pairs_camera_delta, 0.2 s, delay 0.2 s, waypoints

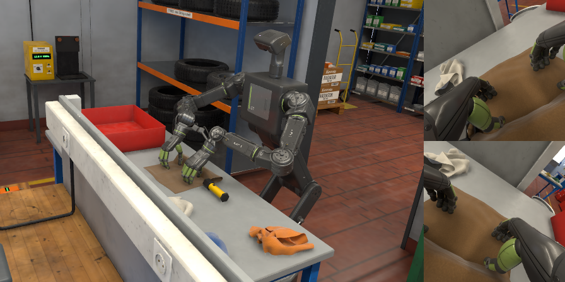R -177 109 1931, 8 96 27, -80 22 -56, 49, tips 15 15 124, 21 79 125, 4 78 125, -12 79 122, -28 81 110. L -86 156 1826, -12 84 52, 80 -23 55, 49, tips 15 -15 125, 21 -79 126, 4 -78 125, -13 -79 121, -28 -81 109. Base. Camera 1670, 8 -93 -36

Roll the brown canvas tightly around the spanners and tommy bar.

R: position x=+2 y=+2 z=+3 rotation rx=+0.2 ry=+0.0 rz=-0.3 grip=+7 thumb thumb_x=+0 thumb_y=-2 thumb_z=+0 index index_x=+0 index_y=+2 index_z=+0 middle middle_x=+0 middle_y=+7 middle_z=+1 ring ring_x=+0 ring_y=+3 ring_z=+0 little little_x=+0 little_y=+3 little_z=+0 | L: position x=+3 y=+2 z=+3 rotation rx=+0.3 ry=+0.2 rz=-0.4 grip=+7 thumb thumb_x=+0 thumb_y=+3 thumb_z=+0 index index_x=+0 index_y=-3 index_z=+0 middle middle_x=+0 middle_y=-7 middle_z=+1 ring ring_x=+1 ring_y=-3 ring_z=+0 little little_x=+0 little_y=-3 little_z=+0 | base forward=+0 left=+0 turn_left=+0.0
